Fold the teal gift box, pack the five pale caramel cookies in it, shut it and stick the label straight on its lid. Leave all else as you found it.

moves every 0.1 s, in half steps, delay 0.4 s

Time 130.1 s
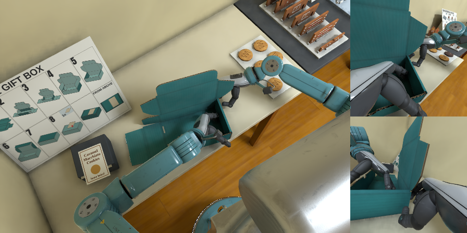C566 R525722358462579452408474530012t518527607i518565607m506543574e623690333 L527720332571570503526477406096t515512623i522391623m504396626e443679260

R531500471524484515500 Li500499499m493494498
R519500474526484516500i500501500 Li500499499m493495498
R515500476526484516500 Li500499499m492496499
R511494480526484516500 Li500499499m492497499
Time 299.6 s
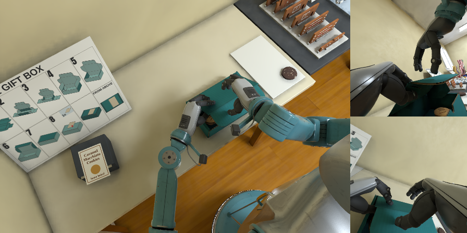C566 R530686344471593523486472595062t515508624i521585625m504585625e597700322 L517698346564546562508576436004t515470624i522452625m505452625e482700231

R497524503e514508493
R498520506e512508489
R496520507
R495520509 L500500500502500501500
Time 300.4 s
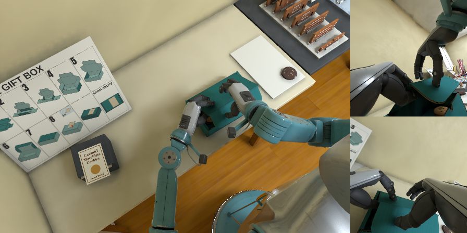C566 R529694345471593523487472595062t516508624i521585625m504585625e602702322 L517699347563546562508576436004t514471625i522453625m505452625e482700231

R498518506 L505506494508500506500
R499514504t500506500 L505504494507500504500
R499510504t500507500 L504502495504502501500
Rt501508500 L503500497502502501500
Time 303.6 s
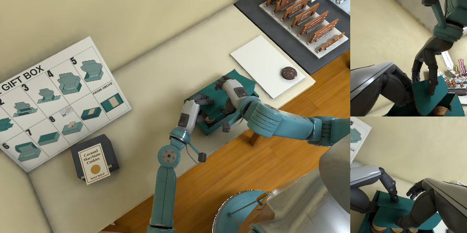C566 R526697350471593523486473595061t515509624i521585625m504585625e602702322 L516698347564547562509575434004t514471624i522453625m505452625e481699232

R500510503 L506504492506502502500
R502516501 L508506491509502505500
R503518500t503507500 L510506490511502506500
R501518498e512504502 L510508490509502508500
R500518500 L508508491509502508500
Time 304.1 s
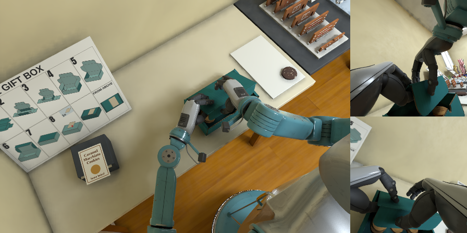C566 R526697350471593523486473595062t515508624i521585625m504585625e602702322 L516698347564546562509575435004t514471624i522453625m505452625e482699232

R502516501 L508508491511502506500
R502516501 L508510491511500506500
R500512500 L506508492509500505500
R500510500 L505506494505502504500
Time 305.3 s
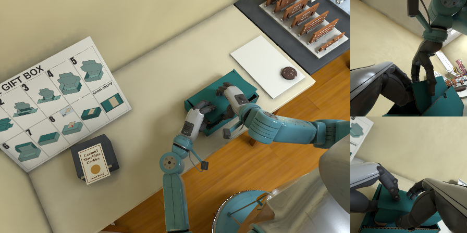C566 R527704348471593523486472595061t515509625i521585625m504585625e607704321 L518702345558542570500586449004t515471624i522453625m505452625e495706230

Re495446579
Re491440573
Re488436568
Re486432561
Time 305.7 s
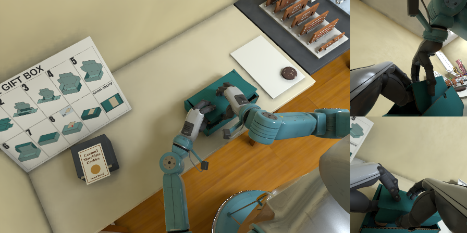C566 R527704348471593523486472595061t515509625i521585625m504585625e607699331 L518702345558542570500586449004t515471624i522453625m505452625e495706230

Rt503505499e484428554
Re482424547
Re478422542
Re475420537
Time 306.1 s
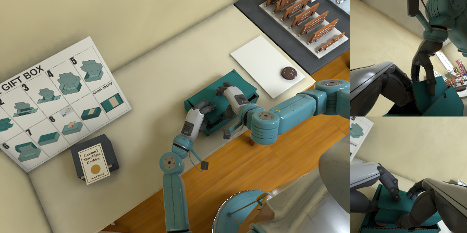C566 R527704348471593523486472595061t515509625i521585625m504585625e606687347 L518702345558542570500586449004t515471624i522453625m505452625e495706230

Re473416530
R501496498495498496500e479424522
R504490493491494492500t503505501e493448515 L503500497
R503488490485490487500t503504501e505470512 L503502500
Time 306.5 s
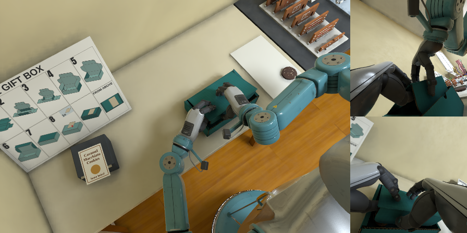C566 R527704348471593523486472595061t515509624i521585625m504585625e602671357 L518702345558542570500586449004t515471624i522453625m505452625e495706230

R499488494480486483500e514478514
R497490500477484484500e517478514
R493490505476482482500t499499500
R492490506476482482500t498497500
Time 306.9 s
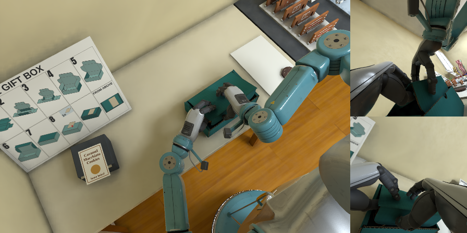C566 R527703347473594520484476596061t515509624i521585625m504585625e598657362 L518702345559541570500586449004t516471624i522452625m505453625e495706230

R492492506477482484500t498496500 L500504500
R492492506478482482500t498497500
R491492508478484482500
R491494505480486486500
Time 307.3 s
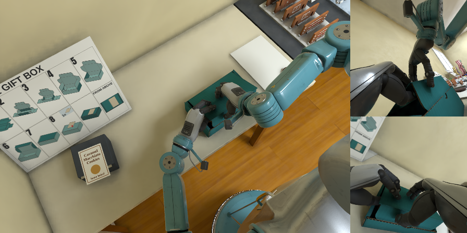C566 R527702346482598504472491596058t518512625i521585625m504585625e602652365 L518702345559541569500586449004t516471624i522452625m505453625e495706230

R493498502485490490500
R497504500492494494500
R501512498
R504512498
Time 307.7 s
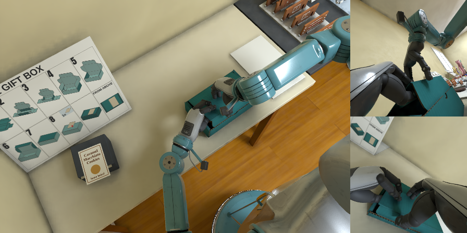C566 R526700347499599483459515590062t515509625i521585625m504585625e603649366 L518702345559541569500586449004t516471624i522452625m505452625e495706230

hold
R503508497
Rm500501501
hold
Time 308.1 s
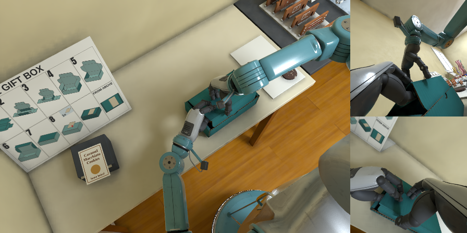C566 R525700347505597476455523586062t515508625i521585625m504585625e602649366 L518702345559541569500586449004t516471624i522452625m505452625e495706230

Lt502490497i499505498m500503498
R501508498 Lt500499500i500501500m500501500
R501510498 Lt500501500i500499500m500499500
L498500499t500501500i500498500m500498500
L495500496t500500499i500497500m500497500
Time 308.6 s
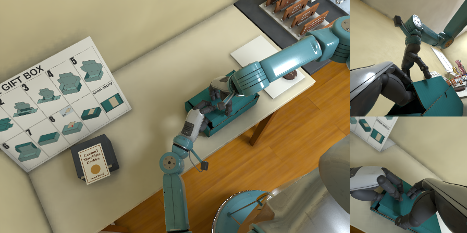C566 R526700347504597477455522586062t515508625i521585625m504585625e602649366 L518703345559542569500586449004t516471624i522452625m505452625e495706230

Rm500502502 L491500495t500501499i500496500m500497500
L488502493t500504499i500489500m500489500
L485502487t500502500i500488501m500487501
L483504486
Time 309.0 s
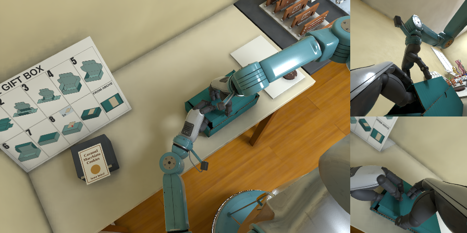C566 R526701347504597477455522586061t515508625i521585625m504584625e602649366 L518703345559542569500586448009t516474625i522451625m505451625e495706230

Rm500503501 L483506486t500497500m499495500e490494490
L482506488i499498500
Rm501503500 L481504485t500496500
L479502485t500496500
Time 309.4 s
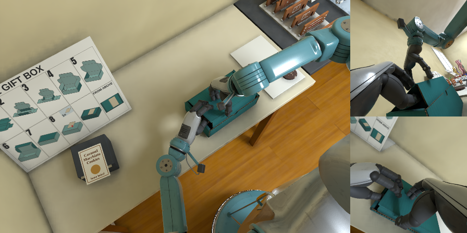C566 R526701347504597477455522586061t515508625i521585625m504584626e602649366 L516703343559542569500586448023t515479624i522442625m505442625e495706228

Rm501504500 L473500483
L467498480
L462492477t500498500
Rm500502500 L459488477t500497500
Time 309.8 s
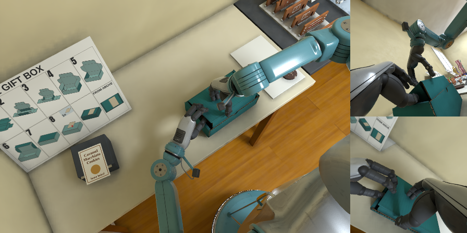C566 R526701347504597477455523586062t515508625i521585625m504585626e602649365 L511704339559542569500586448025t515476624i521437625m504437625e493705226

L463486482t500496500
L472486487
Rm499502501
hold
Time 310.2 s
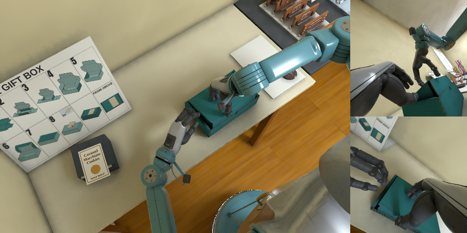C566 R526701347504597477455523586062t515508625i521585625m505586625e602650365 L504703335559542569500586448022t516473624i521437625m504437625e491703222

Rm499501501
hold
R503508500
R505512497
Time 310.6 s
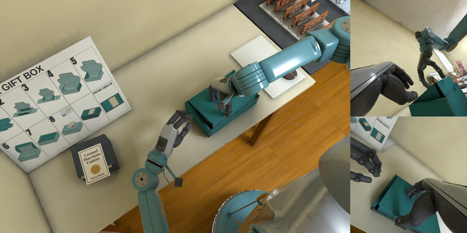C566 R526701347504597477455523586062t515508625i521585625m504586625e602650365 L499701332559542569500586448018t516470624i521437625m504437625e488702220

R507516495
R507518495
R505518497
R505520497m500499500
R504518498
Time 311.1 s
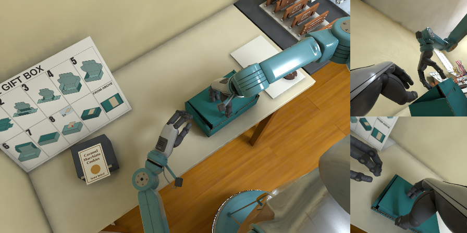C566 R526702346504597477455523586063t515508625i521585625m504587626e603650365 L499701332559542569500586448018t516470624i521437625m504437625e488702220

R503516497m500498500
R501514498m500498500
R503516497
R503516497
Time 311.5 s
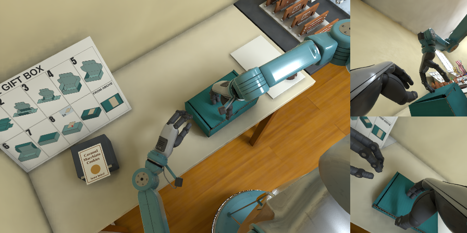C566 R527705345505597477455523586063t515508625i521585625m504587626e603652365 L499701332559542569500586448018t516470624i521437625m504437625e488702220

R504516495
hold
hold
R504490495t500504499i500495500m500495501e500488503 L485490480495492503500t499505500i500495500m500495500e484484469
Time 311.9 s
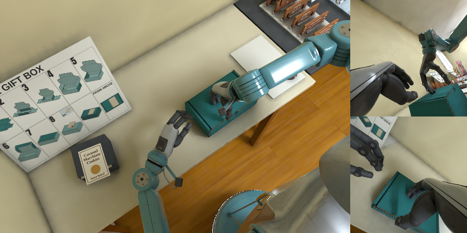C566 R526706346504597478455521587062t515508625i521585625m504585624e603653365 L499701332559542569500586448018t516470624i521437625m504437625e488702221

R504464495494498498500t500509499i500489500m500490501e501474506 L471478460489484507500t499506500i500494500m500494500e474468434
R503440503497494500500t500511500i500488500m500488500 L460468444487476510500e471452416
R504436511500488503500t500511500i500490500m500489500 L456464438485472511500t500502500
R509458520502476504500t500508500i500496500m500495500 L454462433484470513500
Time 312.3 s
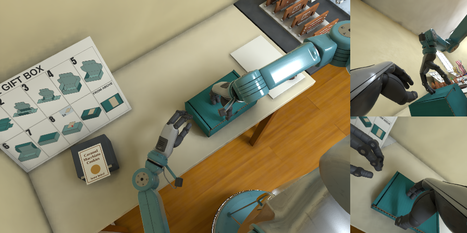C566 R527706346504597478455521587061t515508625i521585625m504585624e603653365 L499701332558542569500585448019t516470624i521437625m504436625e488702221

R514484530502468504500t500503500i500497500m500497500 L451466434483470512500
R515494533503464505500t500502500 L444474433483470512500
R516496531503464505500t500504499i500496499m500498499 L437482432485472511500
R516496531503464505500t500501500i500499500m500499500 L431490433485474511500
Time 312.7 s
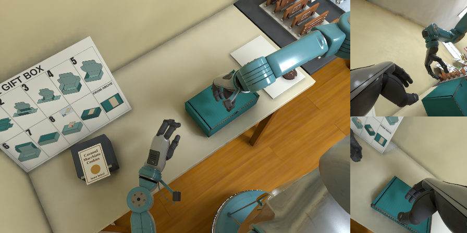C566 R528695347505597477449522583036t515521624i521571625m504571625e605646367 L489694320541554573504579439030t515475624i521431625m504431625e482692203

R516496531503464505500t500504500i500497500m500499500 L427496432485474511500e516430443
R516496534503464505500t501510498i500494499m500497499 L422500431485472511500e522438451
R516496534503464505500t500499500i500501500m500501500 L419502431484472510500e524444458
R516496531503462505500i500504501 L419504431484472510500e522444464
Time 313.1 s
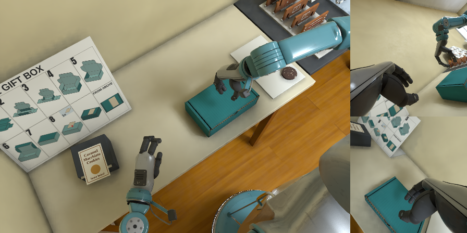C566 R531694354507598481428518567029t515525624i521568625m504569625e614645369 L475689305520566573512572432030t515476624i521431625m504431625e478672185

R516496531503462505500m500502501 L421504432485472511500
R516498531505466504500 L424502435485474511500e523462475
R516498528503466505500 L427502437485476511500e528482479
R516498528503466505500 L438502446488478508500e523494488
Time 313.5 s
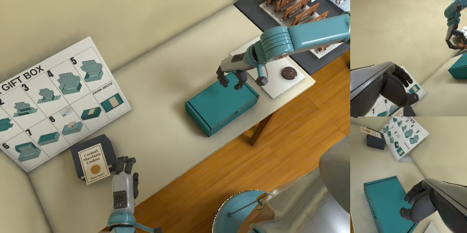C566 R535693361507599486411513545024t516528623i521566625m504568624e624645370 L458689290500574567520565427030t515476624i521431625m504431625e482659174

R516496531503464505500 L452502458491482505500e516494490
R515496533505464507500 L472502474495490503500e508498496
R516498534505464504500 Le504500498
R517494532505464504500 L497500497
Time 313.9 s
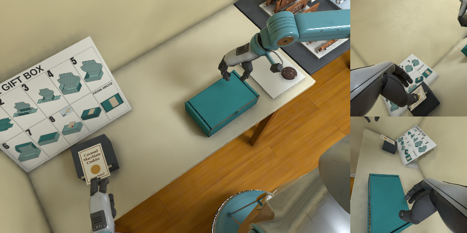C566 R538692368507599491402508520030t515524624i521569626m504569625e630645370 L442689276483580557529560425030t515476624i521431625m504431625e488651168

R517498530503462505500 L500502497
R516498531503462505500
R516498531505464504500
R514496527505470504500
